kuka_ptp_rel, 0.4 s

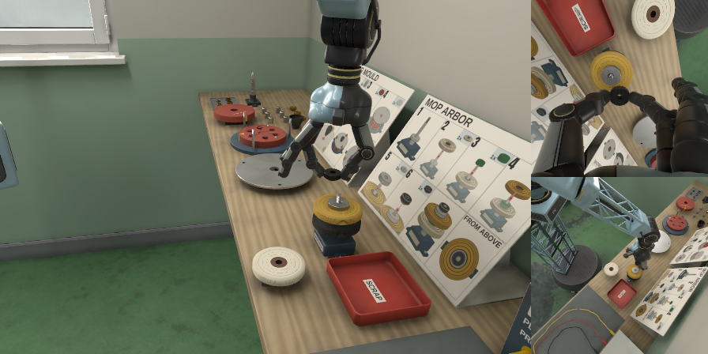R joints 46 53 45 104 -51 46 -101, 703 -152 1023, 0 0 -100, -59 80 0, 29, tips 0 -27 176, 30 95 177, 0 25 178, -30 106 172. Torso joints 680. Base. Camera 137 -635 1372, 56 69 -45, 78 -62 2

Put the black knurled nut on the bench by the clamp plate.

PTP_REL {A1 -7.24, A2 -3.66, A3 -8.81, A4 0.23, A5 8.89, A6 -4.83, A7 34.18}
GRIP(14.0)
